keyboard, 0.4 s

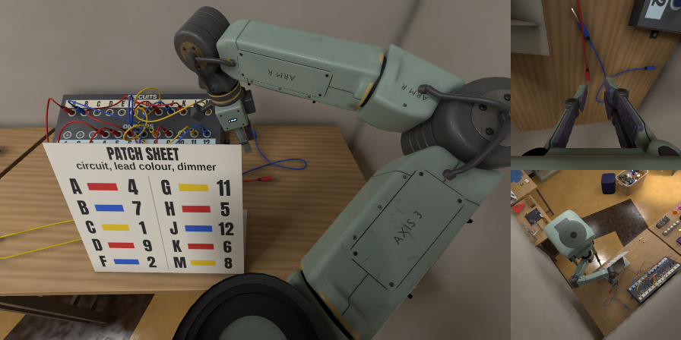R -24 319 398, 21 95 22, -13 -20 97, 28. Base. Head -2 47. Camera 1310, 0 73 68, 100 0 0

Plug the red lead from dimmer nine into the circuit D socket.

> d18 f67 e1 l6
